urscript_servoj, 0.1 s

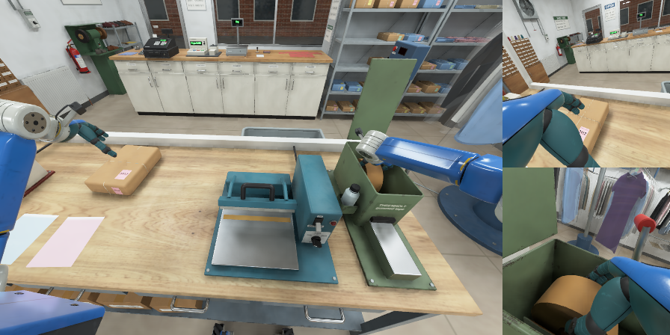R joints 70 63 -83 74 -132 73 -42, 710 -450 154, 43 0 -90, 0 -100 0, 59, tips 15 9 125, 21 83 126, 4 83 126. L joints 19 57 19 103 46 -87 57, 587 482 315, 34 -33 -88, -71 -70 -1, 96, tips 15 18 120, 21 -111 121, 4 -112 123. Torso joints 708. Base. Head 3 42. Camera 138 4 645, 74 4 -67, 5 -100 0
servoj([1.2234, 1.0974, -1.4500, 1.2898, -2.2951, 1.2765, -0.7334]) # right
rq_move(98) # right
set_thumb([0.015, 0.009, 0.125]) # right
set_index([0.021, 0.083, 0.126]) # right
set_middle([0.004, 0.083, 0.126]) # right
servoj([0.3262, 0.9976, 0.3230, 1.8036, 0.8109, -1.5119, 0.9914]) # left
rq_move(0) # left
set_thumb([0.015, 0.018, 0.120]) # left
set_index([0.021, -0.111, 0.121]) # left
set_middle([0.004, -0.112, 0.123]) # left
set_torso([0.708])
set_base([0.000, 0.000, 0.0000])
set_head([0.0519, 0.7319])

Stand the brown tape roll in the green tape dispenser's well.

servoj([1.2238, 1.0966, -1.4505, 1.2906, -2.2946, 1.2782, -0.7337]) # right
rq_move(35) # right
set_thumb([0.016, -0.005, 0.124]) # right
set_index([0.021, 0.099, 0.125]) # right
set_middle([0.004, 0.098, 0.125]) # right
servoj([0.3268, 0.9976, 0.3228, 1.8027, 0.8109, -1.5117, 0.9909]) # left
set_thumb([0.015, 0.019, 0.120]) # left
set_middle([0.004, -0.112, 0.122]) # left
set_base([0.000, 0.000, 0.0001])
